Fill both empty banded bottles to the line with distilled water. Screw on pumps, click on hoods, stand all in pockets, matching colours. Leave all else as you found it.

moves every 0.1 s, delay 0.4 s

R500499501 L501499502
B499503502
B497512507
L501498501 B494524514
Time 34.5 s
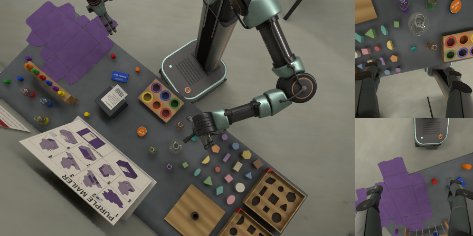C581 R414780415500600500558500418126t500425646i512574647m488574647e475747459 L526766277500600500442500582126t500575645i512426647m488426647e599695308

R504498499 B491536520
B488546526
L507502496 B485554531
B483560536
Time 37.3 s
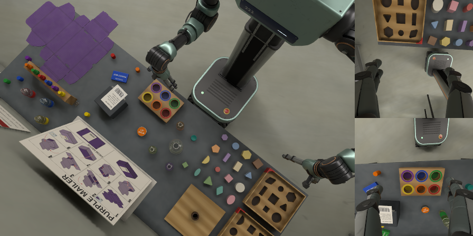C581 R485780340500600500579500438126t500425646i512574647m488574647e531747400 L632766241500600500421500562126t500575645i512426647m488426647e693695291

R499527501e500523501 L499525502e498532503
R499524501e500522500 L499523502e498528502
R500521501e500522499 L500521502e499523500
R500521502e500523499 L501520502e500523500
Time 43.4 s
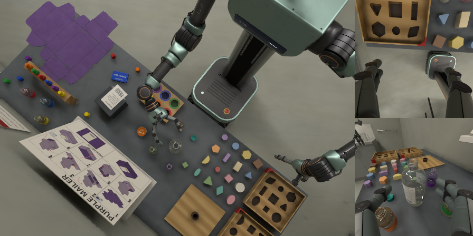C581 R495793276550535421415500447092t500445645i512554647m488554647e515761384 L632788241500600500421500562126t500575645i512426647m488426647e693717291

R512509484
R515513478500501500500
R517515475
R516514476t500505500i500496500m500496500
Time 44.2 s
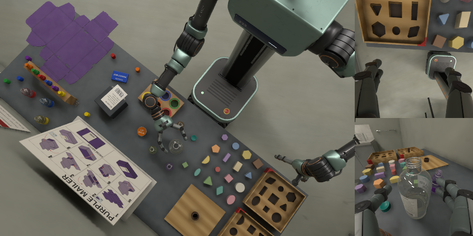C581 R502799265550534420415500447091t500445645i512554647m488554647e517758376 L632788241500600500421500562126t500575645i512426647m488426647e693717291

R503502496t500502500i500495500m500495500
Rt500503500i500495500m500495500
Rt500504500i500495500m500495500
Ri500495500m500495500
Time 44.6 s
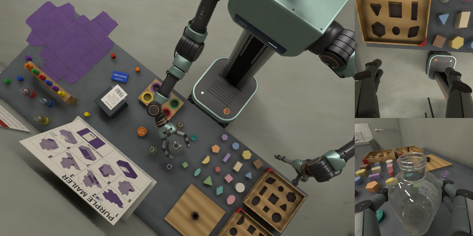C581 R506804258550534420415500447079t500451645i512547646m488547646e517752367 L632788241500600500421500562126t500575645i512426647m488426647e693717291

Rt500504500i500495500m500495500
Rt500505500i500495500m500495500
R500499502t500505500i500495500m500495500
Rt500505500i500495500m500495500
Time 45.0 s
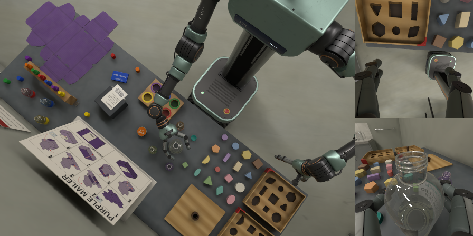C581 R507804257549534420415500448071t500454645i512542646m488542646e516752366 L632788241500600500421500562126t500575645i512426647m488426647e693717291

Rt500505500i500495500m500495500
Rt500505500i500495500m500495500
Rt500505500i500495500m500495500
Rt500505500i500495500m500495500
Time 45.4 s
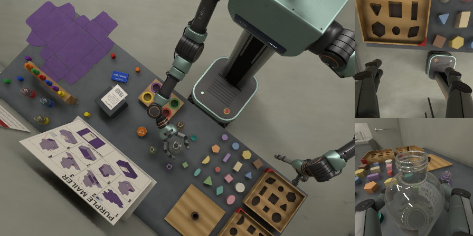C581 R507804257549534420415500448059t500460645i512536647m488536647e516752366 L632788241500600500421500562126t500575645i512426647m488426647e693717291

Rt500505500i500495500m500495500
Rt500505500i500495500m500495500
Rt500505500i500495500m500501500
Rt500501500i500495500m500501500
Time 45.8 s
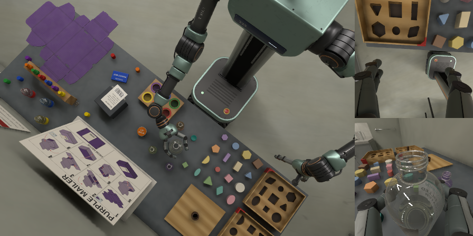C581 R506804258549534420415500448047t500466645i512530647m488530647e516752367 L632788241500600500421500562126t500575645i512426647m488426647e693717291

Rt500499500i500495500
Ri500495500
Rt500504499i500498499m500497499
Rt500513497i500494498m500491498
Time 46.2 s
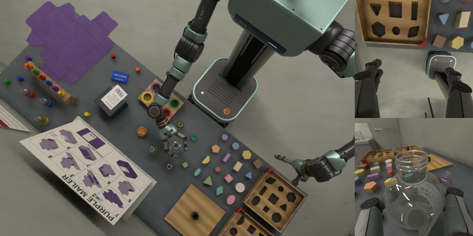C581 R507804258549534420415500447039t500470645i512524647m488529647e516752367 L632788241500600500421500562126t500575645i512426647m488426647e693717291

Rt500518496i500490497m500487497
Rt500515496i500490497
Rt500514497i500488497m500487497
Ri500488497m500486497
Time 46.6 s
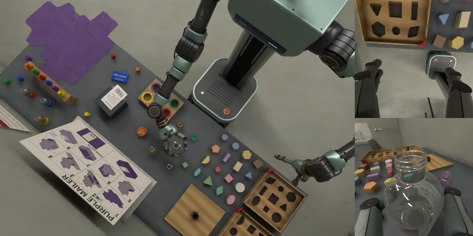C581 R506804257549534420415500447036t500471645i512521646m488527646e516752366 L632788241500600500421500562126t500575645i512426647m488426647e693717291

Rt500513496m500486496
hold
Rt500514496i500489497
R500495502t500514496i500490498m500488497
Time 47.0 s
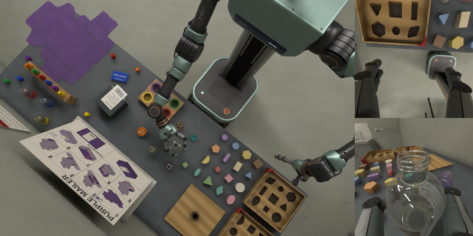C581 R507804258549534420415500448029t500475644i512519645m488525646e516752367 L632788241500600500421500562126t500575645i512426647m488426647e693717291

R500490502t500515496m500488497
R500484502t500516495i500490497m500487496
R501478501t500517494i500488496m500487496
R501474502t500516495
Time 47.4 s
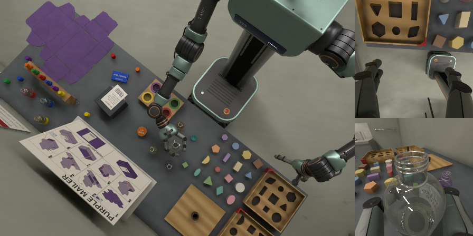C581 R506804258550534420415500448025t500477643i512516644m488522645e517752367 L632788241500600500421500562126t500575645i512426647m488426647e693717291

R500471501i500490497
R500477502i500490498
R500484501
R500492502
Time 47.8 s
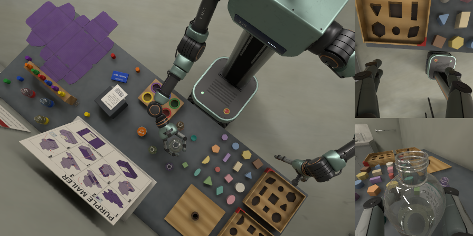C581 R507798258549534420415500448023t500478643i512515644m488521645e519754369 L632788241500600500421500562126t500575645i512426647m488426647e693717291

hold
R500498502
hold
hold
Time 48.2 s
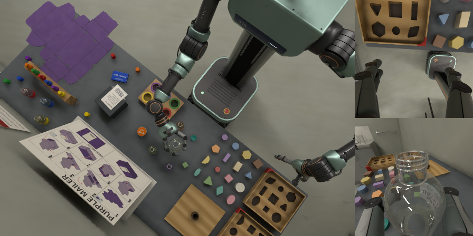C581 R507790258549534420415500448022t500478643i512515644m488520645e521756370 L632788241500600500421500562126t500575645i512426647m488426647e693717291

hold
hold
hold
hold
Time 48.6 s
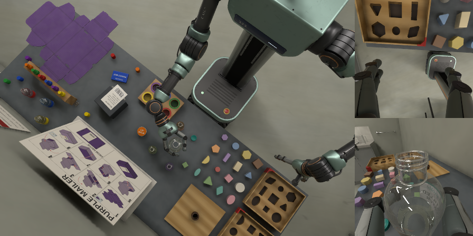C581 R507789258550534420415500448022t500478643i512515644m488520645e521756370 L632788241500600500421500562126t500575645i512426647m488426647e693717291

R499496502
R498493503
R495488505
R494483507
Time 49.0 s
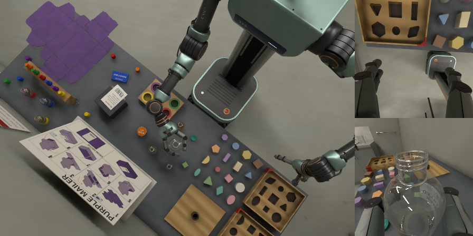C581 R507789258550534420415500448022t500478643i512515644m488520645e521756370 L632788241500600500421500562126t500575645i512426647m488426647e693717291

R491477508
R490474509
R491476509
R493480508
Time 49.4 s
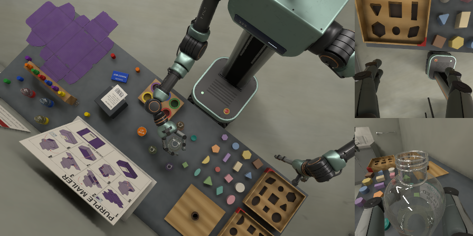C581 R505786259550534420415500448022t500478643i512515644m488520645e521757372 L632788241500600500421500562126t500575645i512426647m488426647e693717291

R495485506
R497490504
hold
hold
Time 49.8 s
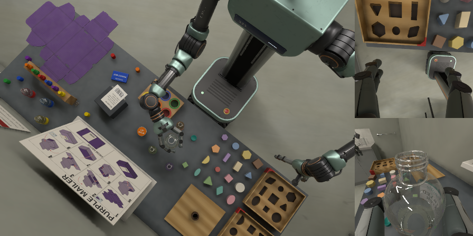C581 R501777262549534420415500448022t500478643i512515644m488520645e519757374 L632788241500600500421500562126t500575645i512426647m488426647e693717291

R500498502
hold
B500499500
B501492500
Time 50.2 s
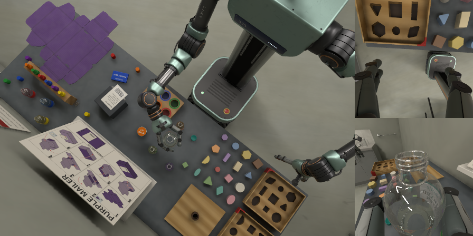C581 R501775262550534420415500447022t500478643i512515644m488520645e519757374 L632788241500600500421500562126t500575645i512426647m488426647e693717291

B504478500
B506462500
B508448501
B509442501
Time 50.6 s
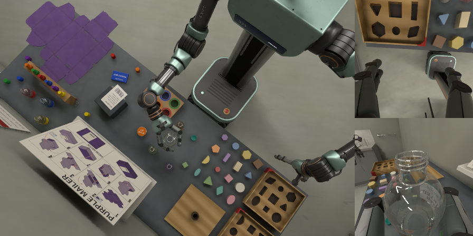C581 R500774263549534420415500448022t500478643i512515644m488520645e518757374 L632788241500600500421499562126t500575645i512426647m488426647e692717291

B510442500
B509447500
B507458500
B504473500
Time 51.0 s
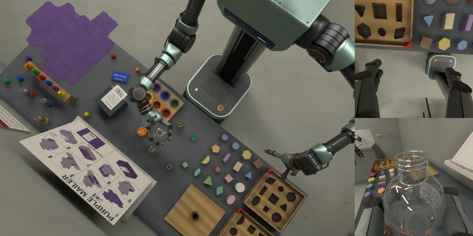C581 R483775272550533420415500447022t500478643i512515644m488520645e501757384 L615787251500600500421500561126t500575645i512426647m488426647e676717301

hold
hold
hold
hold
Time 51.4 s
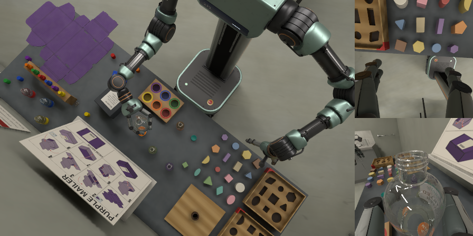C581 R466775281550533420415501447022t500478643i512515644m488520645e485757392 L597787260501600500421500562126t500575645i512426647m488426647e660716309

hold
hold
hold
hold
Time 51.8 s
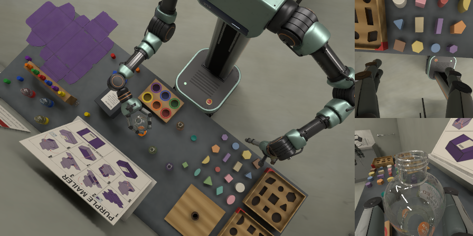C581 R468774280550534420415500447022t500478643i512515644m488520645e485757392 L600788259500600501421499562126t500575645i512426647m488426647e660716309

hold
hold
L500499502t500499500i500501500m500501500
L495499502499501502500t500491500i500509500m500509500
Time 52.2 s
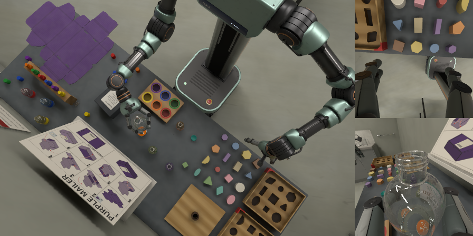C581 R467774281550533420415500447022t500478643i512515644m488520645e485757392 L598787260500600500421500562126t500575645i512426647m488426647e660717309

L489499502498502504500t500488500i500512500m500512500
L479500502497505507500t500489500i500511500m500511500
L469501501495507511500t500492500i500511500m500511500
L461502501494508514500t500494500i500511500m500511500
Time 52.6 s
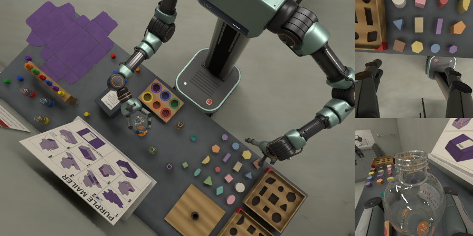C581 R467774281550534420415500447022t500478643i512515644m488520645e485757392 L598788259499600500421499562126t500572646i512429647m488429647e659717310

L458502501493509515500t500494500i500511500m500511500
L456502501493509515500t500494500i500511500m500511500
L455502501492509516500t500493500i500511500m500511500
L456502501492508516500t500492500i500511500m500511500
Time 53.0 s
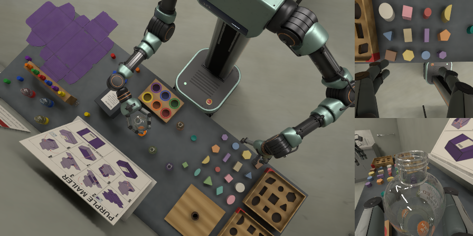C581 R467774281550534420415500447022t500478643i512515644m488520645e485757392 L586789259485599495428493569098t500559646i512444647m488444647e657725312

L456502502492508515500t500492500i500511500m500511500
L455502502492509515500t500491500i500505500m500505500
L455501502492509515500t500491500i500504500m500504500
L454501502492508516500t500491500
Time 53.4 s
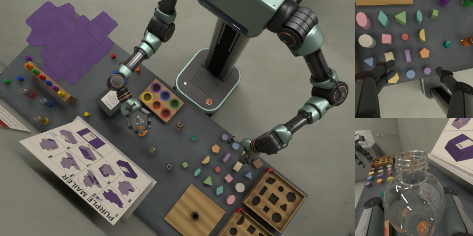C581 R467774281550534420415500447022t500478643i512515644m488520645e485757392 L569790258466593489438486577080t500553646i512456647m488456647e652736315

L454501503491508515500t500499499i500505499m500505499
L453501504491508515500t500487498i500513498m500513498
L452501504491507515500t500496499i500503499m500503499
L451501504491507515500t500483497i500509499m500509499
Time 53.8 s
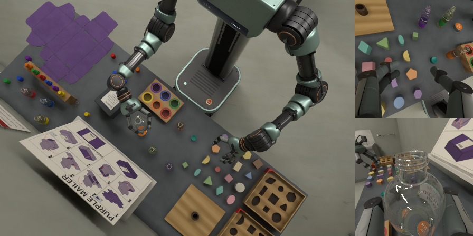C581 R467774281550534420415500447022t500478643i512515644m488520645e485757392 L548791258442580484453484587060t500541646i512464647m488464647e638752323

L450501504490507515500t500503501i500494501m500494501
L450500505490507515500
L448500506489507515500
L448502506489506514500t500503500
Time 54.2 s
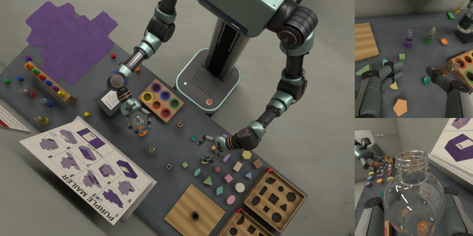C581 R467774281550534420415500447022t500478643i512515644m488520645e485757392 L527791259425564482466487593043t500531644i512471646m488471646e622762330

L448505507490505514500i500498500m500498500
L453512508493503513500
L461518508495501511500
Ri500491498m500488496 L474516507497500507500
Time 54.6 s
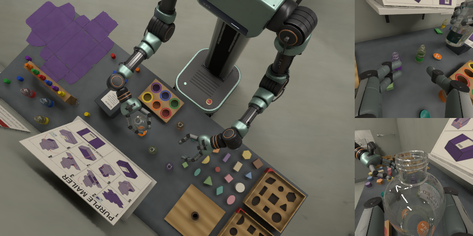C581 R467774281550534420415500447022t500478643i512515644m488520645e485757392 L505792260412544482477495597053t500536646i512466647m488466647e605767335

L484511505498499504500
L494504503
hold
hold
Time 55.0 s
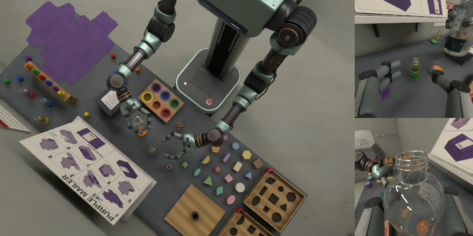C581 R467775281550533420415500447022t500478643i512515644m488520645e485758392 L488798262406529481480499598054t500536645i512465647m488465647e591767337

L501499501
hold
hold
hold
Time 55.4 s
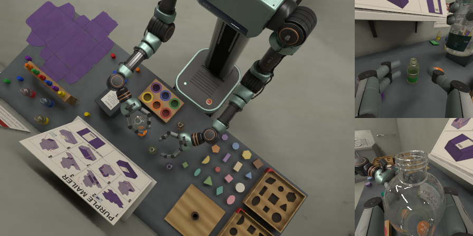C581 R467774281550533420415500447022t500478643i512515644m488520644e485758393 L487799263406528480479500598054t500536645i512465647m488465647e589767337

hold
hold
L501498502
L501497502
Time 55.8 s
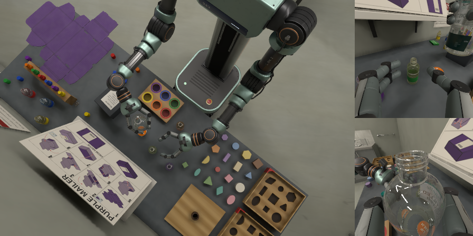C581 R467774281550533420415500447022t500478643i512515644m488520644e485757392 L487799263406528480479500598054t500536645i512465647m488465647e589767337

hold
hold
hold
L497503501
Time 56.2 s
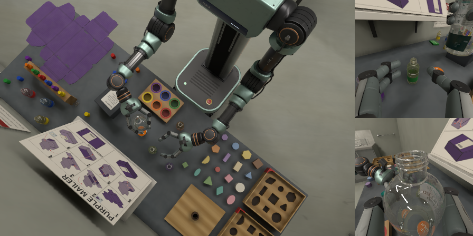C581 R467774281550533420415500447022t500478643i512515644m488520644e485757392 L487799263406528480479500598054t500536645i512465647m488465647e589767337

L492508500
L485515498
L480521497t500496500i500504500m500504500
L479522497t500492499i500506499m500506499
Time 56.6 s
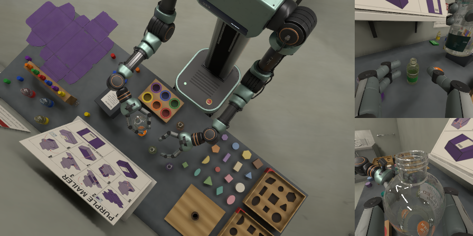C581 R467774281550533420415500447022t500478643i512515644m488520644e485757392 L487799263406528480479500598054t500536645i512465647m488465647e589767337

L481519498499500500500t500497500i500503500m500503500
L487512499t500496500i500505500m500505500
L492508499t500496501
Li500504500m500504500
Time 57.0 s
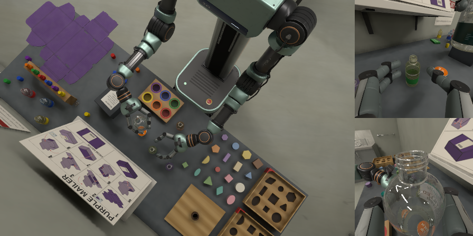C581 R467774281550534420415500447022t500478643i512515644m488520644e485757392 L479807262406528480479500598048t500533645i512468646m488468646e580764332

L499500501t500495500i500504500m500504500
Lt500494499i500504500m500504500
Lt500499499i500501500m500501500
Lt500488496i500508498m500508498
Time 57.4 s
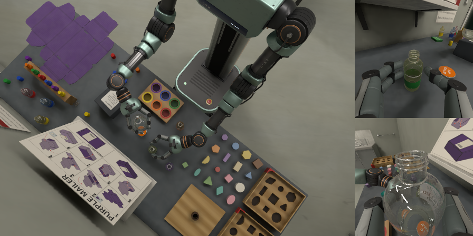C581 R467774281550533420415500447022t500478643i512515644m488520644e485758393 L475812261406527480479500598038t500528646i512472646m488472646e575761328

Lt500477491i500518495m500517495
Lt500469486i500524491m500524491
Li500524491m500524491
L501498501i500525491m500525491
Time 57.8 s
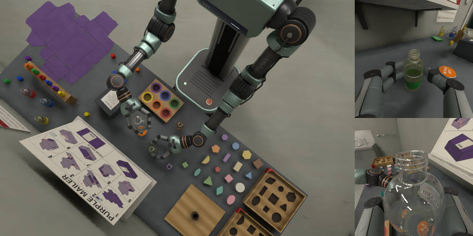C581 R467774281550533420415500447022t500478643i512515644m488520644e485758393 L474812261406527480479500598034t500525645i512474646m488474646e575761328

R500498500500499501500 L501492501
R499497498499498502500 L501484501
R497495494497496504500 L501472502501501500500
R496493491496494506500 L502462505503502500500
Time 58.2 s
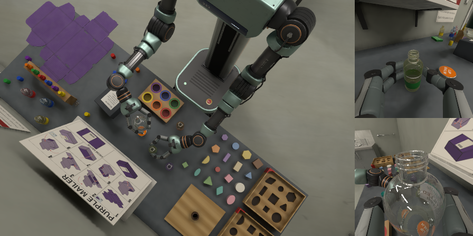C581 R467774281550533420415500447022t500478643i512515644m488520644e485758393 L474812261406527480479500598030t500522644i512475646m488475646e575761328

R496489487495492508500 L505459512507505499500
R498484484494490509500 L509463521511509497500
R502479482493489509500 L512469525514510495500
R505477482493489509500 L513473526515509493500
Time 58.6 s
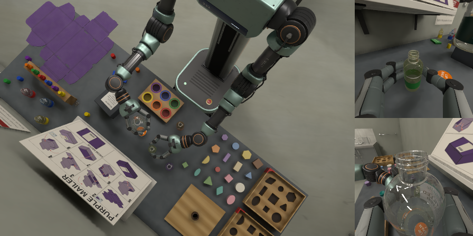C581 R466773278552533421418494443022t500478643i512515644m488520644e482755389 L475802261406528482481499598030t500522644i512475646m488475646e578763332

R510474483492488510500 L514474527516509492500
R513473485492488510500 L514473528516509491500
R513479490491491510500 L512471527516508491500
R509486495490494510500 L509469527516508491500
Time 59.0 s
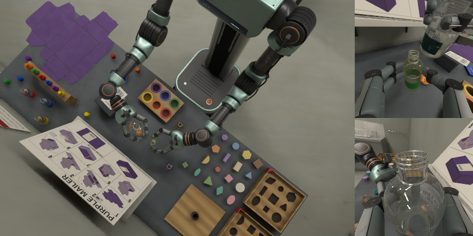C581 R466766271560532427429479433022t500478643i512515644m488519644e476745380 L479789271407536499492482598030t500522644i512475646m488475646e583765335

R505493499488497511500 L506467527516507490500
R501496501488499511500 L504467527515507490500
R500499502487500510500 L502468526514506490500
R500499501487500510500t500515495i500491498m500493498 L501472524513506490500
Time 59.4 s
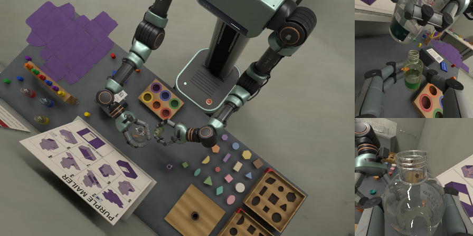C581 R470759266565532431441463428021t500479643i512515644m488519644e475738374 L483780281412545516498463593030t500522644i512475646m488475646e583765334

R500499501487500511500 L501479518510504492500
R500498500487500511500 L501487511506503495500
R501499501488500510500 L501494505
R502499501489500509500 L501497503
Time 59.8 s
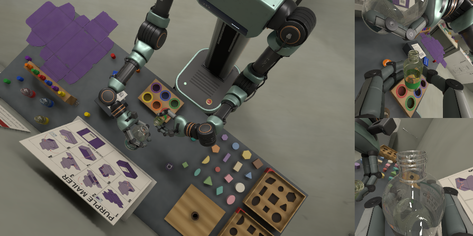C581 R471758265562528426451441437017t500480643i512514644m488515643e478742376 L485766293422552535499443582030t500522644i512475646m488475646e577762331

R501498502490500508500
R501497502491500507500m500497500
R501497503491500507500
R502497503492500507500
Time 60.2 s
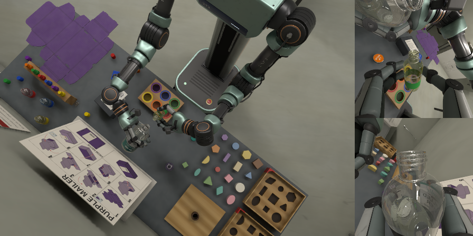C581 R470758265558523422460424448017t500480643i512513644m488514643e480745378 L485763295426554540498439579030t500522644i512475646m488475646e574761330

R502496503492500507500
R502495503492500507500
R503497504492500508500
R503496504492500508500
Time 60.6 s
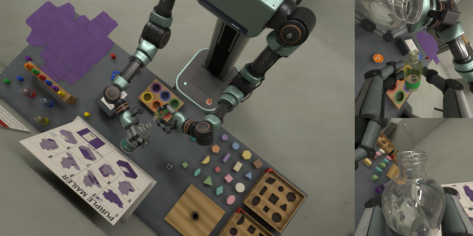C581 R471758265556518419468415459016t500480643i512513644m488514643e482747380 L485763296426553540499439579030t500522644i512475646m488475646e574761331

R502496503492500507500
R502496503492500506500
R502498502494500504500
R501498502497500503500
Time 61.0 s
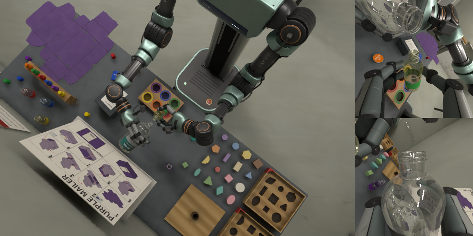C581 R471757266555515418475409467016t500481643i512513644m488514643e483749381 L485763295426553540499439579030t500522644i512475646m488475646e574761331

Lt500472488i500525491m500525491
hold
hold
hold
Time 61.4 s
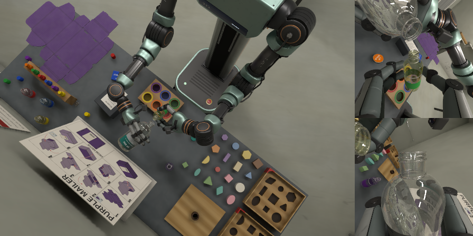C581 R472756266554510416482404477014t500481643i512513644m488513643e484750382 L485763295426553540499439579030t500522644i512475646m488475646e574761330

hold
hold
R501498501499500501500
hold
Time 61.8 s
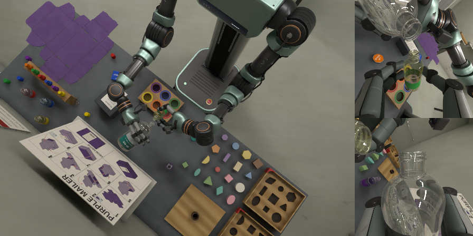C581 R471756267554510416482404477014t500481643i512513644m488513643e484750383 L485763295426553540499439579030t500523644i512476646m488475646e574761330

hold
R501498503499499500500 L501499501499501499500
R502498504498497500500 L502498500498502498500
R502498504498496499500i500492497m500500501 L502498500497502496500
